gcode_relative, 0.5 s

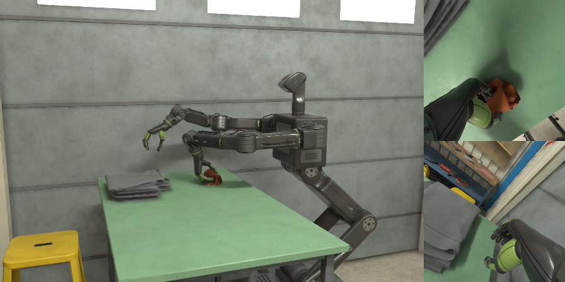R 727 -188 978, 17 2 -98, 98 3 18, 40, tips 15 19 125, 21 74 126, 4 74 125, -13 75 122, -28 76 109. L 453 -26 859, -85 1 -52, -52 1 85, 20, tips 15 -29 125, 21 -64 125, 4 -64 125, -13 -59 122, -28 -60 109. Base. Camera 903 1821 1329, -23 -96 -16, -97 23 0

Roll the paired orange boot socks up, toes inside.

T1 G91 G1 X0.0 Y0.0 Z0.0 A0.0 B0.0 C0.0 S39.6
T2 G91 G1 X21.3 Y1.6 Z3.7 A-0.4 B-14.7 C1.1 S30.3
T2 M100 (thumb) 0.2 7.0 0.6
T2 M100 (index) 0.0 -4.9 0.2
T2 M100 (middle) 0.0 -3.6 0.5
T2 M100 (ring) 0.0 -10.6 0.0
T2 M100 (little) -0.1 -11.8 0.0
